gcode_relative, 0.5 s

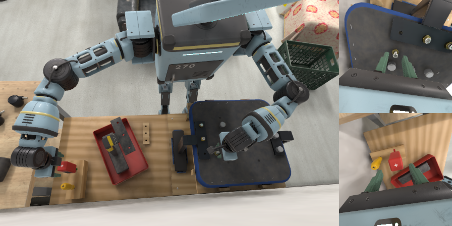R 446 -661 980, 0 0 -100, -100 10 0, 72. L 498 48 1012, 0 0 -100, -100 10 0, 37. Base. Camera 623 -268 1836, -38 13 -91, 16 98 7

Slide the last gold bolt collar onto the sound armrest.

T2 G91 G1 X-0.1 Y0.0 Z-27.2
